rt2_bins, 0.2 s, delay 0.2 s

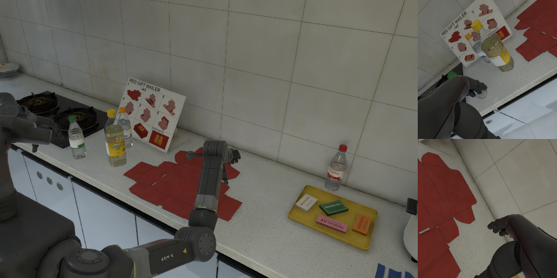R 720 -238 955, 22 -21 -95, 93 33 15, 96, tips 15 -12 123, 21 106 124, 4 106 125, -13 107 122, -28 104 102. L 431 410 1022, 0 0 -100, -100 0 0, 96, tips 15 12 123, 21 -106 124, 4 -106 125, -12 -107 122, -28 -104 102. Base. Camera -220 -642 1702, 76 40 -51, 49 -87 4

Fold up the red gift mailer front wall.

0 120 130 126 141 145 120 0 128 128 128 128 128 128 128 128 128 128 128 128 128 128 128 128 128 128 128 128 128 0 128 128 128 128 128 128 128 128 128 128 128 128 128 128 128 128 128 128
